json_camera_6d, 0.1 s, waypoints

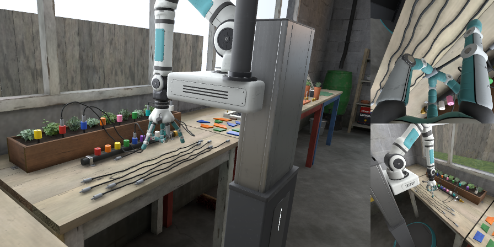R -103 79 1169, -4 97 25, -57 -22 79, 9, tips 0 -12 132, 98 -32 141, 7 11 132, -7 11 132, -90 -29 145. Base. Camera 455, 5 -97 -25
{"arm": {"position": [-0.103, 0.079, 1.169], "rotation": [-0.818, 0.110, -0.564, -0.573, -0.225, 0.788], "gripper": 0.009, "thumb": [0.000, -0.012, 0.132], "index": [0.098, -0.032, 0.141], "middle": [0.007, 0.011, 0.132], "ring": [-0.007, 0.011, 0.132], "little": [-0.090, -0.029, 0.145]}, "base": [0.000, 0.000, 0.000]}

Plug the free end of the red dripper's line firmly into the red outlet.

{"arm": {"position": [-0.130, 0.074, 1.122], "rotation": [-0.838, 0.093, -0.538, -0.543, -0.239, 0.805], "gripper": 0.000, "thumb": [0.000, -0.003, 0.126], "index": [0.101, -0.033, 0.140], "middle": [0.003, 0.004, 0.127], "ring": [-0.002, 0.004, 0.127], "little": [-0.090, -0.029, 0.145]}, "base": [0.000, 0.000, -0.001]}
